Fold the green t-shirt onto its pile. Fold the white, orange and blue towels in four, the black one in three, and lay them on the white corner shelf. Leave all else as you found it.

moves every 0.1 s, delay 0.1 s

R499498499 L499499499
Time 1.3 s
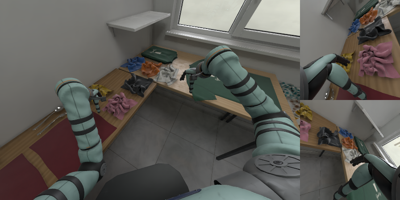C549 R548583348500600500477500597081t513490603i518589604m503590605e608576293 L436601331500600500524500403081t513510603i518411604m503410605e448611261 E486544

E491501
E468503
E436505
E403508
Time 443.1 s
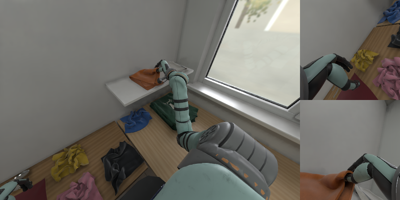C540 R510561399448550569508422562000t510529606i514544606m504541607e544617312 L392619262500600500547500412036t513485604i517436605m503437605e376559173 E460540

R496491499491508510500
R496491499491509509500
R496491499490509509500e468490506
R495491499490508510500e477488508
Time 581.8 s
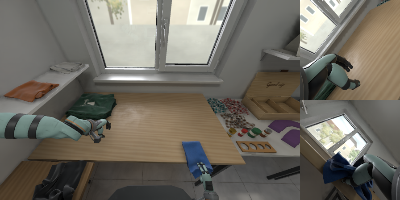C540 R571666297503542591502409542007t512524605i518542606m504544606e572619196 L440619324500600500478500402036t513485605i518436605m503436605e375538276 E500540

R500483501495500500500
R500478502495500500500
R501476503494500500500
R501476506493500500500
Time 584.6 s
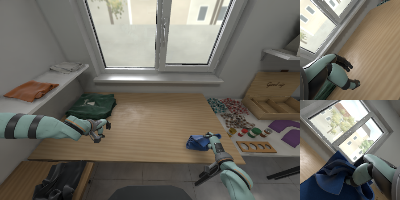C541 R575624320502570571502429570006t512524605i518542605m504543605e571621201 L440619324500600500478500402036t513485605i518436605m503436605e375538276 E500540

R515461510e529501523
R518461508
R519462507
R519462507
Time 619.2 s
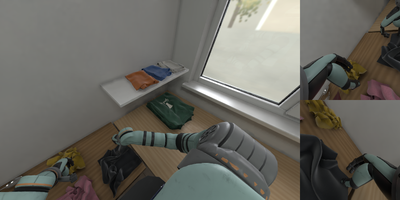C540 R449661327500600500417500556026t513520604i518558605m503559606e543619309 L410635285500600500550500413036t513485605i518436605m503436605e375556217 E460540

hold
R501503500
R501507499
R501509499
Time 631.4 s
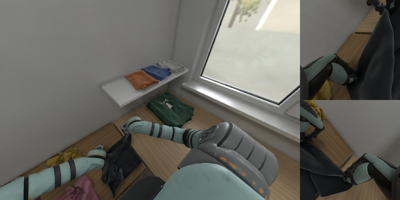C540 R460652341499600501425499566000t511529605i516542605m504541606e551616313 L429666313500600500556500417000t512471604i517466602m505461606e399583246 E460540

hold
hold
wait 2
R499500498500498500500 L500497498t502485494i499504498m499505497
R499501498500496500500 L500494498t501497498i501491503m499493500
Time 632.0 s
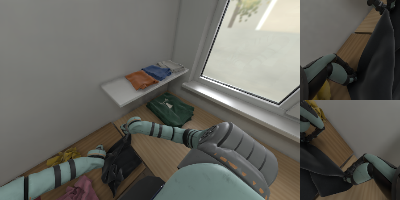C540 R460652341499600501424499565000t511529605i516542605m504541606e551616313 L429666313500600500556500417000t512471604i517465602m505461606e399583246 E460540

R499500498 L500492498t501510500i501477504m499482501
R499500498 L501491498t500516500i501475502m500480500
R499500497 L502492497t500516501i501480500m500480499
R499500497 L501493497t500509500i501488499m500489499
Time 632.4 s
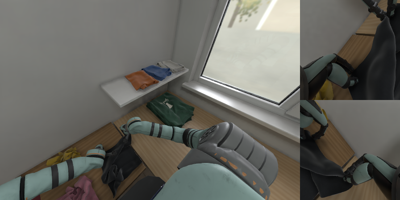C540 R460653340499600501422499563000t511529605i516542605m504541606e552615313 L429663313500600500556500417025t513480604i517444606m504443606e398582245 E460540

R499501498 L502494497
R499501498 L502495497t500501500m500499500
R499501498 L502496498i500499500
L502497498
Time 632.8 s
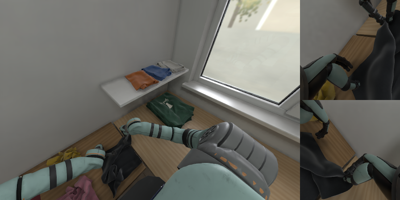C540 R459654340499600501422499563000t511529605i516542605m504541606e551616312 L430661312500600500556500417039t513486604i518435605m503435605e397581245 E460540

R500500498
R499501498 L501498498
L501498497
R500499498 Le500497502
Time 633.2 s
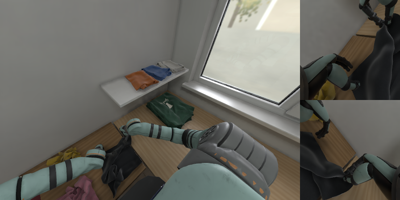C540 R459655339499600501422499563000t511529605i516542605m504541606e551616312 L430660311500600500556500417039t513486604i518435605m503435605e397581245 E460540

hold
hold
hold
L500501498
L501503498
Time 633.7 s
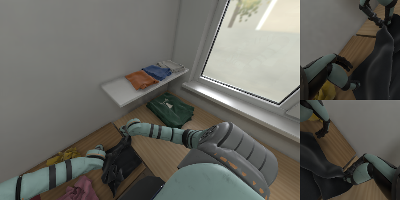C540 R459655339499600501422499563000t511529605i516542605m504541606e551616312 L430660311500600500556500417039t513486604i518435605m503435605e397580245 E460540

L501504498
L500506498
L500507498
L500507498
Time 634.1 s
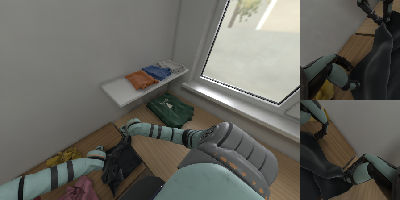C540 R459655339499600501422499563000t511529605i516542605m504541606e551616312 L430663311500600500556500417039t513486604i518435605m503435605e398582245 E460540

L500505499
L500503499
Lm500501500
hold
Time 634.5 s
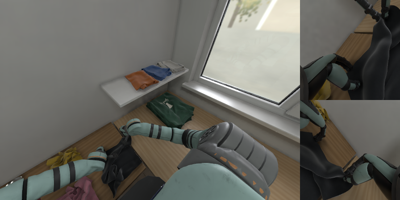C540 R459655339499600501422499563000t511529605i516542605m504541606e551616312 L430666311500600500556500417039t513487604i518435605m503435605e399583245 E460540

L500501499
Lt500499500
Lt500497500i500502500m500503500
Lt500495500i500504500m500505500
hold
Lt500495500i500504500m500505500
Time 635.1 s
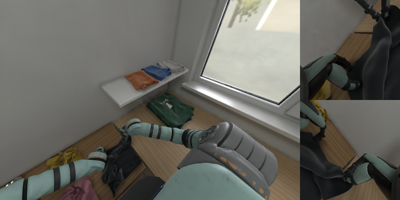C540 R459655339499600501422499563000t511529605i516542605m504541606e551616312 L430666311500600500556500417036t513485604i518437605m503437605e399583245 E460540

Li500504500m500505500
Lt500496500i500504500m500505500
Lt500495500i500504500m500505500
Li500504500m500505500
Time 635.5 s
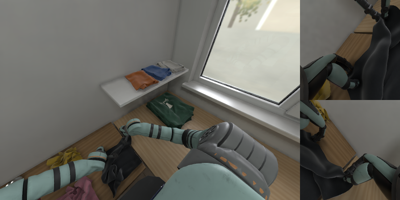C540 R459655339499600501422499563000t511529605i516542605m504541606e551616312 L430666311500600500556500417028t512483604i518442605m503443605e399583245 E460540

Lt500495500i500504500m500505500
Lt501494500i500504500m500505500
Li500504500m500505500
Lt501494499i500504500m500505500
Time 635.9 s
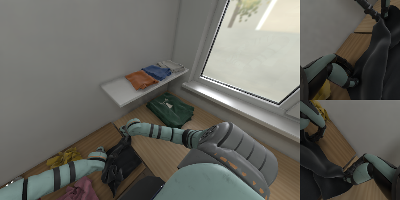C540 R459655339499600501422499563000t511529605i516542605m504541606e550616312 L430666311500600500556500417019t512479605i518446605m503449605e399583245 E460540

Lt500494499i500504500m500505500
Lt500494500i500504500m500505500
Li500504500m500505500
Lt500494500i500504500m500505500
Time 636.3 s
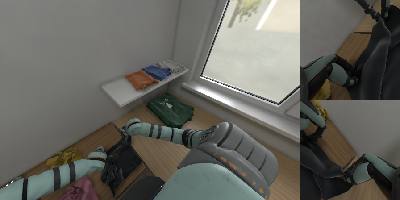C540 R459655339499600501422499563000t511529605i516542605m504541606e551616312 L430666311500600500556500417010t512475605i518451605m503454605e399583245 E460540

Lt500499499i500505500m500506499
Li500505500m500502499
Li500506499
Li500506498
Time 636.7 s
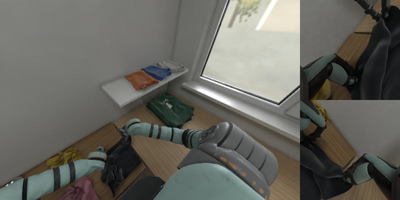C540 R459655339499600501422499563000t511529605i516542605m504541606e550616312 L430665311500600500556500417007t513476605i518455606m503457606e399583245 E460540

Lt500497499i500502499m500502499
Lt501490498i499504499m500504499
Lt501484496i498508497m501506498
Lt502480494i498511495m501507497
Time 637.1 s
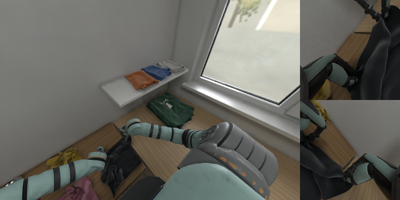C540 R459655339499600501422499563000t511529605i516542605m504541606e551616312 L430666311500600500556500417005t513475604i518459605m503457606e399583245 E460540

Lt502481494i499511495m501507497
hold
Lt502481493m500505497
Li502511495
hold
hold
Lm501506497
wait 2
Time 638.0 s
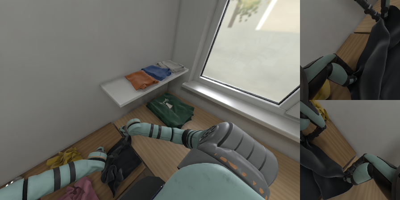C540 R459655339499600501422499563000t511529605i516542605m504541606e550616312 L430666311500600500556500417001t512473604i514459605m504460605e399583245 E460540

hold
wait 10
R500496499 L500494498
R500492498 L499488498
R500489497500501500500 L499481498e493487500
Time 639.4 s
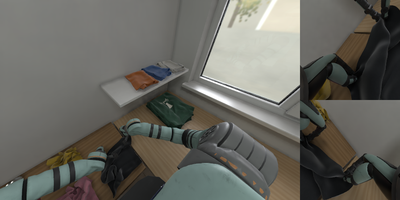C540 R459655339499600501422499563000t511529605i516542605m504541606e551616312 L430665311500600500556500417001t512473604i515459605m504460605e398583245 E460540

R500485496 L499474497e491483501
R501481494 L499469495e489481499
R500479492500501500500 L498466494e488480497
R499476490 L496466492501500500500e487479495
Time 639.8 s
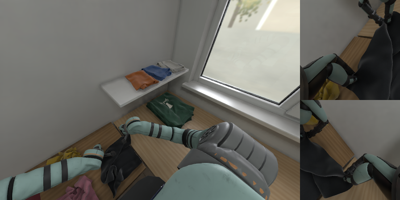C540 R459649338499600501423499564000t511529605i516542605m504541606e551616312 L430655310500600500556501417001t512473604i514459605m504460605e394576244 E460540

R499475488 L495467490
R498473487 L494467488500500501500
R498474488 L495469488
R499484492 L497481492500500500500
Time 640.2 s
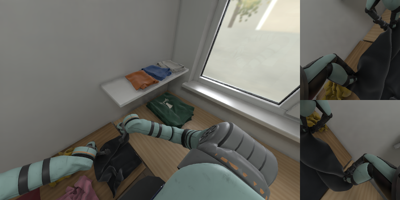C540 R459638333499600501424499564000t511529605i516542605m504541606e548616312 L428640306499600502555502417001t512473604i514459605m504460605e388567241 E460540

R500494497
hold
hold
hold
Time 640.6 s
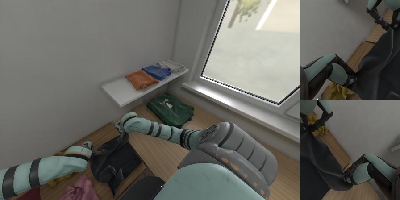C540 R458634332499600501424499564000t511529605i516542605m504541606e546616313 L427635304499600502555502417001t512473604i514459605m504460605e386564240 E460540

hold
hold
hold
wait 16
R499486495 L499484495
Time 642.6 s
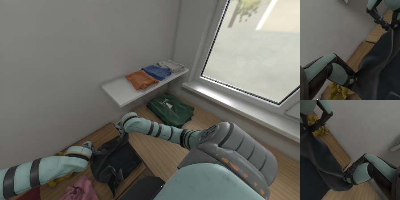C540 R458634332499600501424499564000t511529605i516542605m504541606e546616312 L427635304499600502555502417001t512473604i514459605m504460605e386564240 E460540

R498473492 L497470491e492477494
R499468492501500501500 L496465490501500501500
R499468492 L497465491502500501500
R499466494501500501500 L498465492
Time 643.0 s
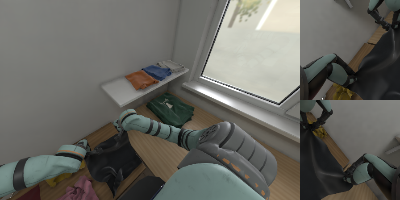C540 R458626329498600501423498564000t511529605i516542605m504541606e543616313 L426626301499600502555503417001t512473604i514459605m504460605e384556238 E460540

R499465494501500501500e482494508 L499465492501500501500
R500465495501500501500 L499465493
R500465496501500501500 L499466494501499501500
R499465497501500501500 L500466495501499501500
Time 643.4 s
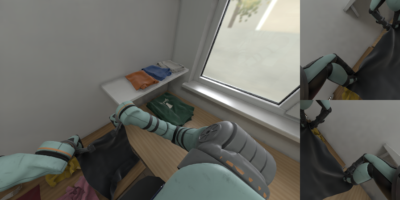C540 R457611327496600503423495564000t511529605i516542605m504541606e535614316 L425610298498600505555505417001t512473604i514459605m504460605e381546234 E460540

R500465497502500501500e482482518 L500465496501500501500
R500464497e491469533 L500465497501500502500
R500464498501500501500e499457542 L500465498502500502500
R501464499501500502500e504449542 L501464498502500501500
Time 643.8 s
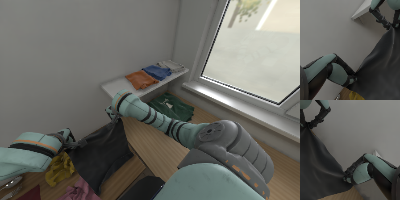C540 R457595326494600505423493564000t511529605i516542605m504541606e528605325 L425596297496600507556508417001t512472604i514459605m504460605e381535231 E460540

R502464499501500502500e506446537 L501464498502500501500
R502464499501500502500e506445530 L500465498502500502500
R501464498501500502500e505448523 L500465498502500502500
R500464498501500502500e501456516 L501465498502500502500
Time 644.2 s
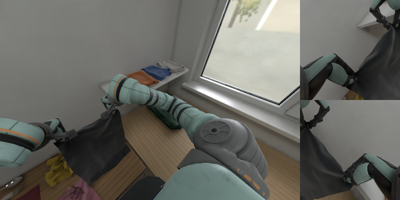C540 R457580326492599507424489564000t511529605i516542605m504541606e530581341 L424580297493599510555512418001t512472604i514459605m504460605e382525227 E460540

R500465499502500502500e498465510 L500465498502500502500
R501468499502500502500e497472506 L500468498502500501500
R501472498501500502500 L500472498502500501500
R500478498 L501478499
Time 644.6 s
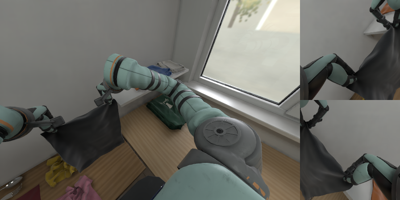C540 R457565326489599510424485564000t511530605i516542605m504541606e530564347 L424565296491599513555516418001t512472604i514459605m505460605e384516223 E460540

R501484499500500502500 L501484499501500501500
R501491499 L501491499
hold
hold
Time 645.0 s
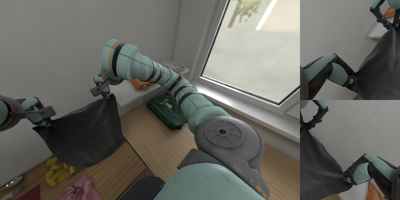C540 R457559326486599510425483564000t511530605i516542605m504541606e529558347 L424559296490598515555518418001t512472604i514459605m505459605e385513221 E460540

hold
R500498499501500500500 L500499498
hold
hold
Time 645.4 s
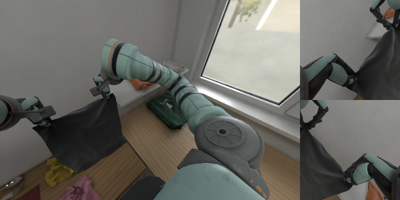C540 R457559326486598511425483563000t511530605i516542605m504541606e529558347 L424559296490598515555518418001t512472604i514459605m505459605e385513221 E460540

hold
hold
hold
hold
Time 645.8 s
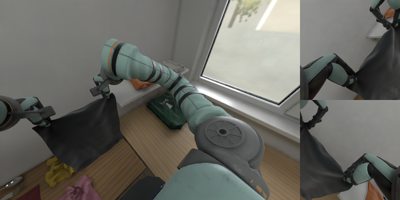C540 R457558326486598511425482563000t511530605i516542605m504541606e529558347 L424559296490598515555518418001t512472604i514459605m505459605e385513221 E460540

R501499498
hold
hold
hold
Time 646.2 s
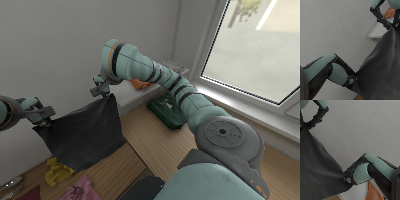C540 R457559326486598511425482563000t511530605i516542605m504541606e529558347 L424559296490598515555518418001t512472604i514459605m505459605e385513221 E460540

hold
hold
hold
B492504498
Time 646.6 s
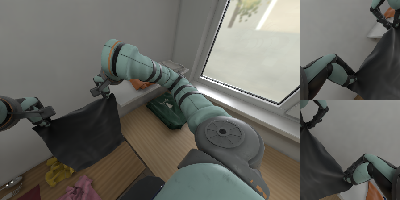C540 R457559326486598511425482563000t511530605i516542605m504541606e529558347 L424559296490598515555518418001t512472604i514459605m505459605e385513221 E460540

B477510494
B465515491
B460518491
B462517491
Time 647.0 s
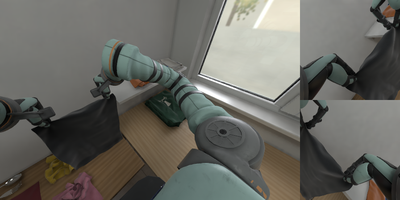C541 R458559325487599510425483564000t511530605i516542605m504541606e531556343 L425559295490599514555517418001t512472604i514459605m505460605e387512216 E460540

B471513493
B485506496
B496501496
B500500492
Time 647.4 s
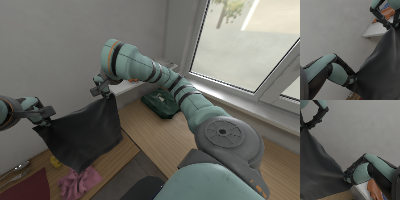C540 R456557328486598513425481563000t511530605i516542605m504542606e527558353 L423558298490598516554519418000t512472604i514459605m505460605e383513227 E460540

B500500485
B498500478
B496500471
R506494489501500500500 B495500464
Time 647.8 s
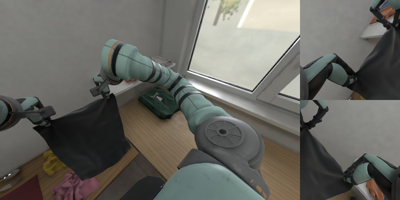C541 R457560326487599510425483564000t511530605i516542605m504542606e531557344 L424560296490599514555517418000t512472604i514459605m504460605e387512218 E460540

B495501458
B495501452
R496501504 B494500446
B494500441
